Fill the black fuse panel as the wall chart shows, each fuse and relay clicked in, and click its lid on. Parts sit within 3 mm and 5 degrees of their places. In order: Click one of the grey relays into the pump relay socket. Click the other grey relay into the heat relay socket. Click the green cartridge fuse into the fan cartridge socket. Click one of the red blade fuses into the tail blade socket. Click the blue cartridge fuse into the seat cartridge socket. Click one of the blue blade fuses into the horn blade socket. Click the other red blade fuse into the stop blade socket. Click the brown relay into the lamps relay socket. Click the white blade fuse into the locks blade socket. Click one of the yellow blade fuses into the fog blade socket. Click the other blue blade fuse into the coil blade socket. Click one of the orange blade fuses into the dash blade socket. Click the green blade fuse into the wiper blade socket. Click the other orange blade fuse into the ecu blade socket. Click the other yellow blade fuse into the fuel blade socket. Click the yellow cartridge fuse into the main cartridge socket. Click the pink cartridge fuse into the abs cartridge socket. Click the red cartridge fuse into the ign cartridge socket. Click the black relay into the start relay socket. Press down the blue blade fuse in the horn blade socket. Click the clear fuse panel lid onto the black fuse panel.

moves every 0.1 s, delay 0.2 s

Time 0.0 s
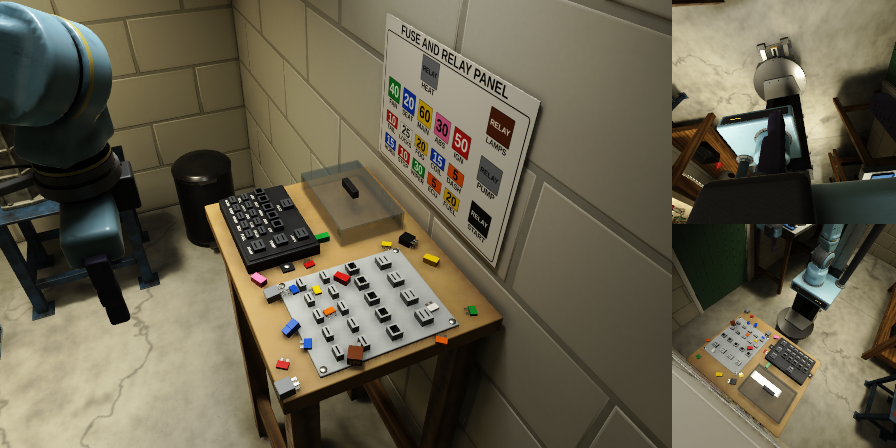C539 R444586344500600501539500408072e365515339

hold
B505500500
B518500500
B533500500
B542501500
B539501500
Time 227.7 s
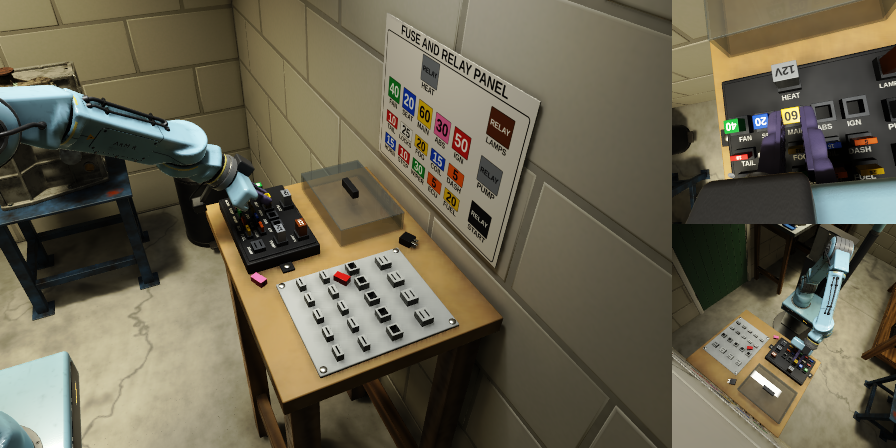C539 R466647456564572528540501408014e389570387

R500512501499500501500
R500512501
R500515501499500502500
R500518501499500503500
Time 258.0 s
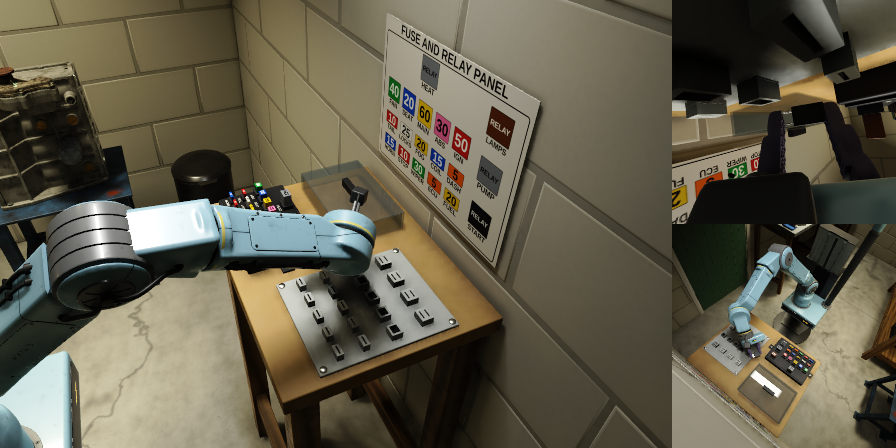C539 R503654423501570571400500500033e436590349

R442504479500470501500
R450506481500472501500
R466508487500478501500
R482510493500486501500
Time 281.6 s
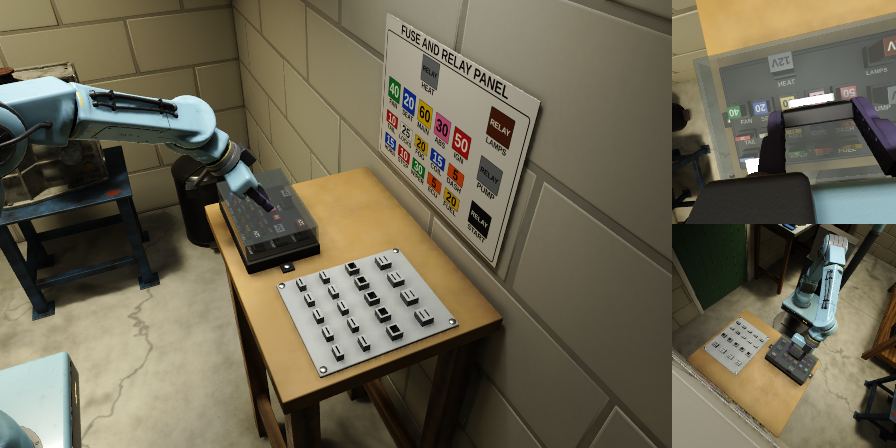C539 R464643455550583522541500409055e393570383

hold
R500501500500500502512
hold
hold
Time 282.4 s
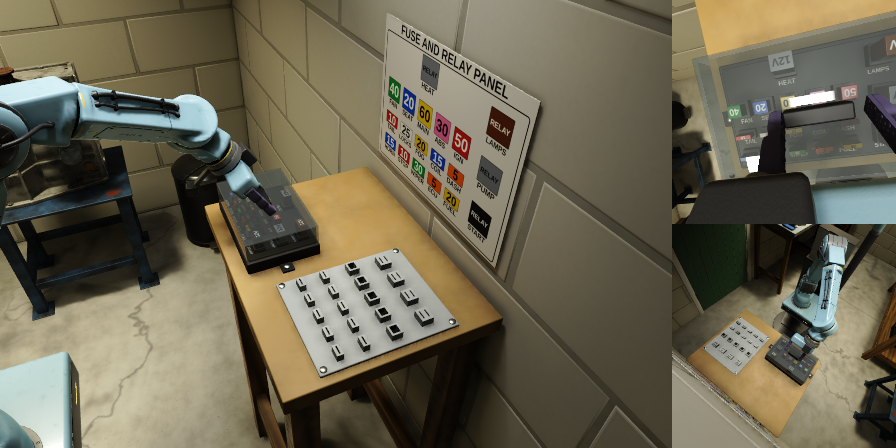C539 R464643455549584522541501409067e394570382

R491475497
R485467490
R482460487
R482459488
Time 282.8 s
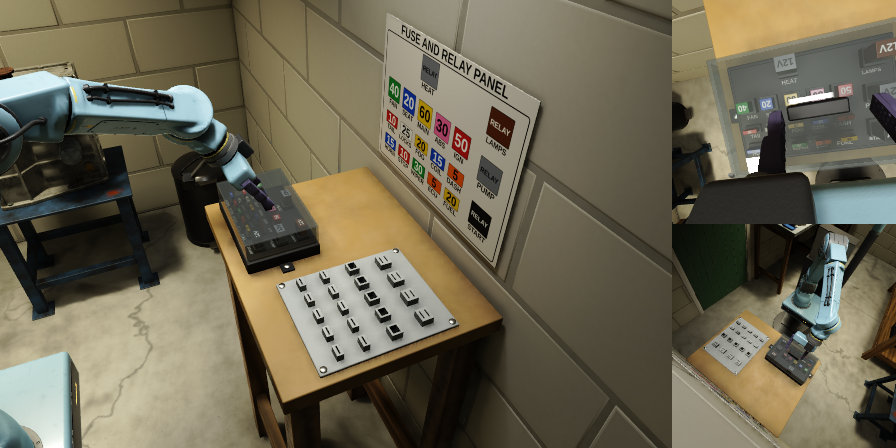C539 R463638455550584522540500409072e392568381

R485464490
R488473492
R494486496
hold
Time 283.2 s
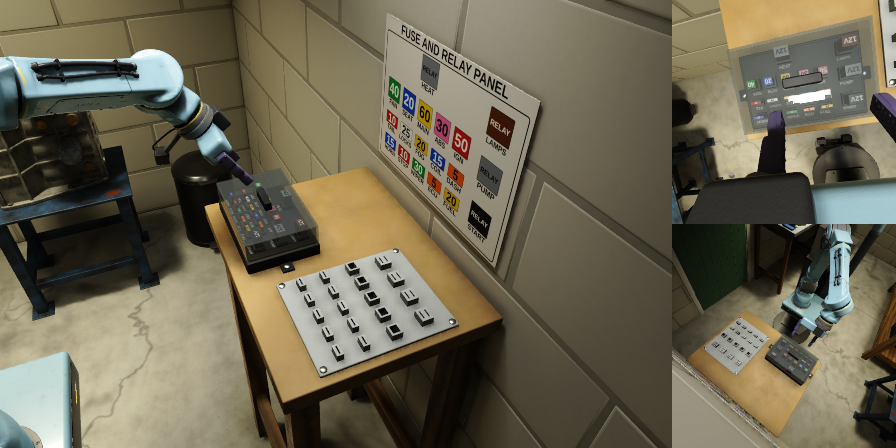C539 R455620449550584522541500409072e384563372

hold
R500500500
hold
hold
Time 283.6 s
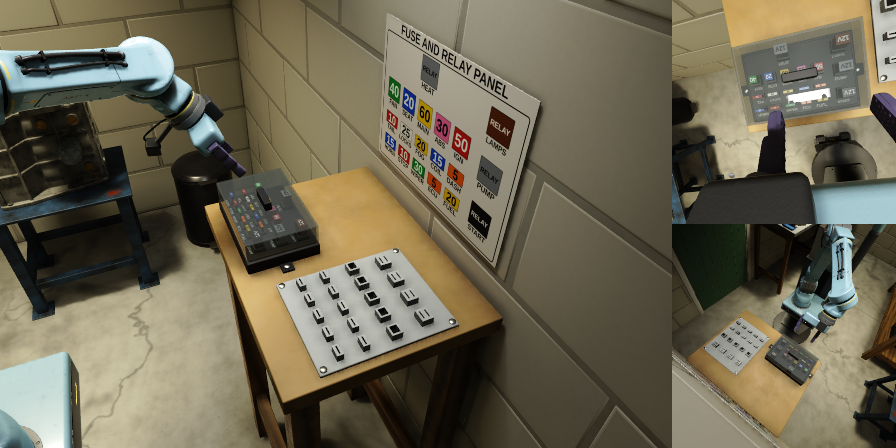C539 R453616448550584522541500409072e382562371

hold
hold
hold
hold
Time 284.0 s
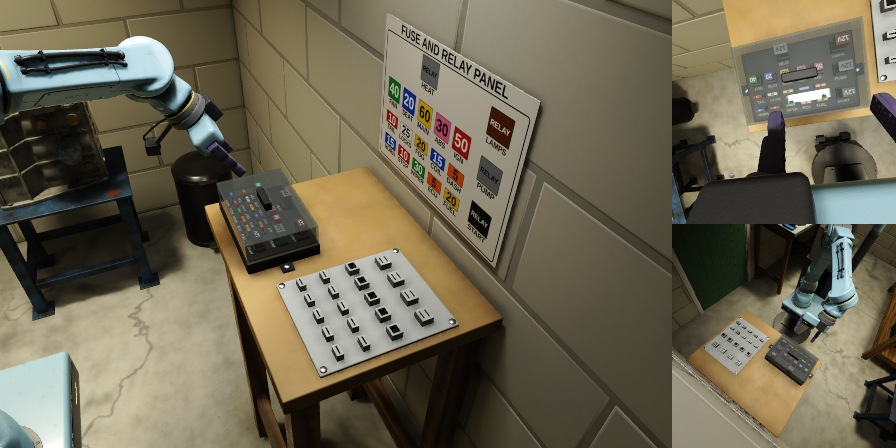C539 R453616448550584522541500409072e382562370

hold
hold
hold
hold
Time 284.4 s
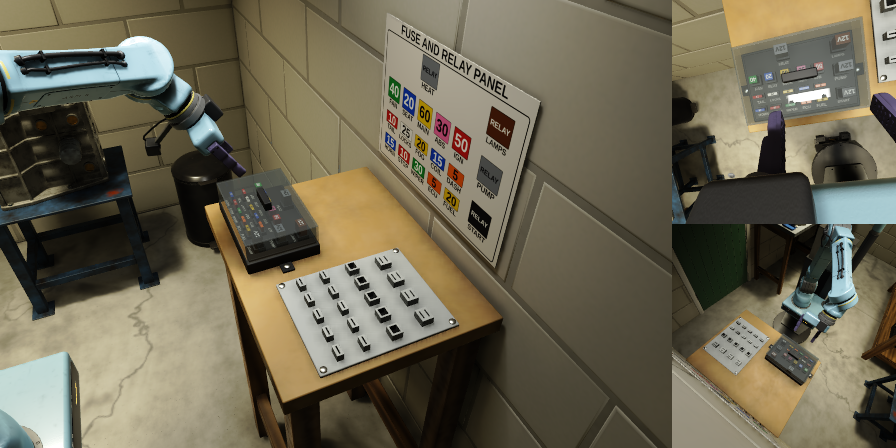C539 R453616448550584522541500409072e382562370

done
